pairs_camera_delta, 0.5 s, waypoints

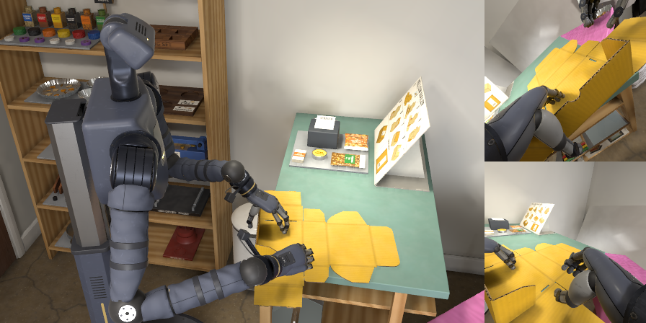R 142 275 1484, 16 31 94, 89 -45 0, 40, tips 15 19 124, 21 74 125, 4 75 125, -12 75 122, -27 76 109. L 80 215 1701, 7 85 53, -96 -10 28, 96, tips 16 8 122, 21 -106 124, 4 -106 125, -13 -106 122, -28 -103 103. Base. Camera 1951, -2 -84 -54

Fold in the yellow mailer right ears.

R: position x=+30 y=+3 z=-12 rotation rx=-6.3 ry=-6.6 rz=-18.9 grip=-5 thumb thumb_x=-1 thumb_y=+2 thumb_z=+0 index index_x=+0 index_y=-2 index_z=+0 middle middle_x=+0 middle_y=-2 middle_z=+0 ring ring_x=+0 ring_y=-2 ring_z=+0 little little_x=+0 little_y=-2 little_z=+0 | L: position x=-2 y=+8 z=+7 rotation rx=+0.6 ry=-1.3 rz=+2.3 grip=-1 thumb thumb_x=+0 thumb_y=-1 thumb_z=+0 index index_x=+0 index_y=-1 index_z=+0 middle middle_x=+0 middle_y=+4 middle_z=+1 ring ring_x=+0 ring_y=+0 ring_z=+0 little little_x=+0 little_y=-1 little_z=+0 | base forward=+0 left=+0 turn_left=+0.0
